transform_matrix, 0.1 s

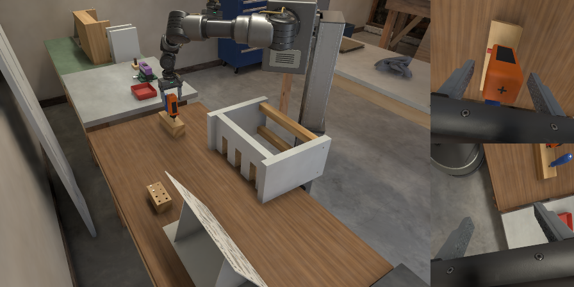R 472 -294 430, -1 37 -93, 68 69 27, 88. L 581 76 199, 0 0 -100, 70 71 0, 77. Base. Camera 19 1371 937, 20 -78 -59, -97 -25 -1
right matrix: -0.736 0.676 -0.006 0.472 0.626 0.685 0.372 -0.294 0.256 0.270 -0.928 0.430; gripper: 0.088
left matrix: -0.711 0.703 -0.002 0.581 0.703 0.711 0.004 0.076 0.004 0.001 -1.000 0.199; gripper: 0.077
base: 0.000 0.000 0.000

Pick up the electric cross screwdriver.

right matrix: -0.737 0.676 -0.006 0.471 0.626 0.685 0.372 -0.294 0.256 0.271 -0.928 0.430
left matrix: -0.706 0.708 -0.001 0.580 0.708 0.706 -0.003 0.076 -0.001 -0.003 -1.000 0.174
